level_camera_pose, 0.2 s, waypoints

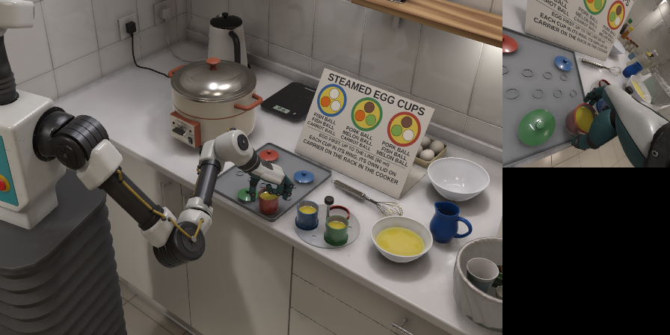R 55 1182 1484, 0 100 0, 98 0 22, 73, tips 15 3 125, 24 91 126, 6 91 126, -10 40 66, -21 39 59. Base. Camera 1236, 0 59 81, 100 0 0
R514796621500600500598500522073t500500500i500500500m500500500r500500500l500500500 B500500500

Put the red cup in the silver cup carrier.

R514795621500600500598500522051t500512500i500488500m500487500l501500500 B500501500
